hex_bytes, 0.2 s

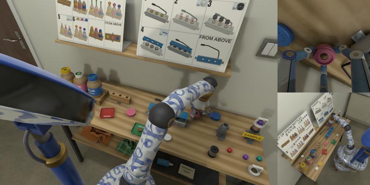R 341 718 637, 4 98 17, -98 0 21, 50, tips 0 -32 145, 29 18 146, -29 17 146. Base. Camera 747, 0 66 75, 100 0 0

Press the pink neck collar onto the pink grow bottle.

8AD7DF67F80370E7A3BFC800800800800800800800800800800800800
